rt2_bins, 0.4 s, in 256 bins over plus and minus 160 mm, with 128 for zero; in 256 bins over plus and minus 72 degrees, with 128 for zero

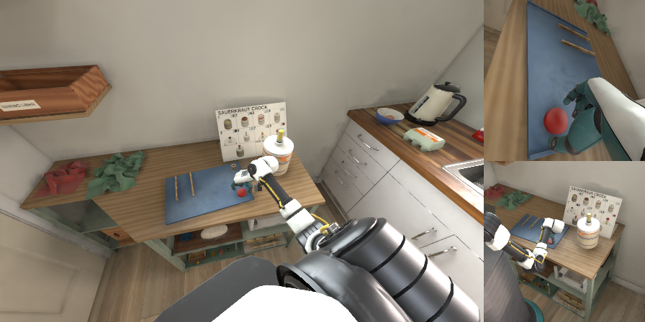R 453 -290 840, 0 1 -100, 72 70 0, 40, tips 15 9 125, 15 84 125, 6 43 74, -10 40 66, -21 39 60. Base. Head -32 46. Camera 61 -47 1535, 59 -36 -72, -53 -85 0

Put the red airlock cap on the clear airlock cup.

0 128 127 119 128 128 128 150 128 128 128 128 128 128 128 128 128 128 128 128 128 128 128 128 128 128 128 128
